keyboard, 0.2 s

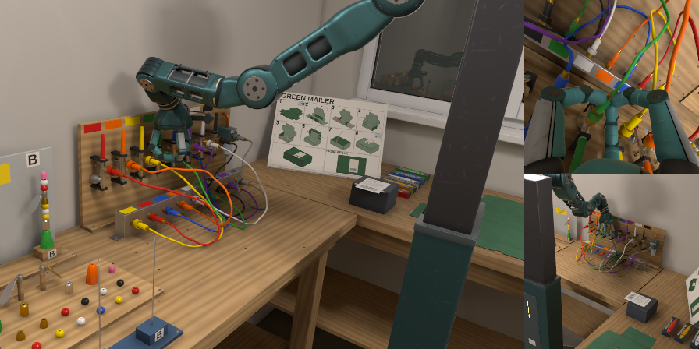R -190 400 1195, 7 100 -4, -47 0 -89, 6, tips 0 -17 135, 6 3 135, -9 5 135. Base. Camera 1403, 3 32 95, 99 -10 0

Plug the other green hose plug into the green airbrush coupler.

> a5 r1 w4 thumb 0 1 1 index -3 1 -1 middle 2 -1 -2
